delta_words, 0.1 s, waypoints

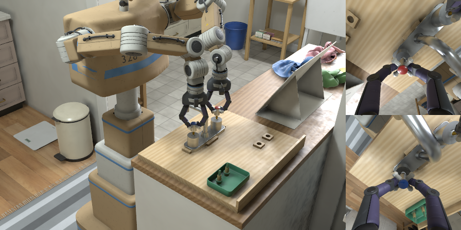R 82 835 1286, 0 100 0, 100 0 8, 15, tips 0 -16 145, 0 15 146. L 180 835 1399, 0 100 0, -100 0 -8, 15, tips 0 15 145, 0 -17 146. Base. Camera 960, 0 52 85, 100 0 0

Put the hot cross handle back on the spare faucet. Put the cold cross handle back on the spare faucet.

R down 15 cw 1 close 15t500520491i500472486 L down 16 tipaway 0 close 15t500480490i500529485 B500500500
